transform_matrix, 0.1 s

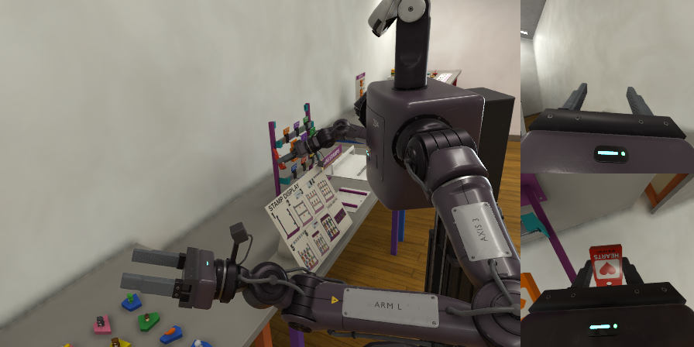R 375 -539 263, 91 -5 -41, 22 89 39, 53. L 603 416 482, 92 14 37, 22 -96 -17, 74. Base. Camera 359 841 800, 8 -92 -39, -99 -3 -11
right matrix: -0.346 0.224 0.911 0.375 0.450 0.892 -0.048 -0.539 -0.823 0.393 -0.410 0.263; gripper: 0.053
left matrix: -0.331 0.217 0.918 0.603 -0.240 -0.961 0.141 0.416 0.913 -0.174 0.370 0.482; gripper: 0.074
base: 0.000 0.000 0.000

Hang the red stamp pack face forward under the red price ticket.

right matrix: -0.261 0.294 0.919 0.326 0.469 0.871 -0.146 -0.560 -0.844 0.394 -0.365 0.274; gripper: 0.051
left matrix: -0.330 0.217 0.919 0.603 -0.240 -0.961 0.141 0.416 0.913 -0.174 0.369 0.483
